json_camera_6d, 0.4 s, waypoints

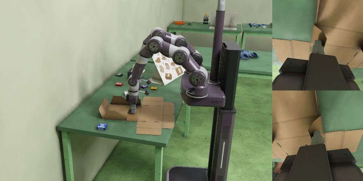R 4 56 2233, -1 94 34, 11 -33 94, 0. L -18 137 2036, 0 91 42, 11 -42 90, 0. Base. Camera 965, 0 -93 -38
{"right": {"position": [0.004, 0.056, 2.233], "rotation": [-0.994, -0.044, 0.098, 0.107, -0.333, 0.937], "gripper": 0.000}, "left": {"position": [-0.018, 0.137, 2.036], "rotation": [-0.994, -0.050, 0.099, 0.111, -0.420, 0.901], "gripper": 0.000}, "base": [0.000, 0.000, 0.000]}

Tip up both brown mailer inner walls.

{"right": {"position": [0.047, 0.021, 2.347], "rotation": [-0.985, -0.064, 0.158, 0.169, -0.483, 0.859], "gripper": 0.000}, "left": {"position": [-0.001, 0.195, 1.923], "rotation": [-0.999, -0.023, 0.043, 0.048, -0.263, 0.964], "gripper": 0.000}, "base": [0.000, 0.000, 0.000]}
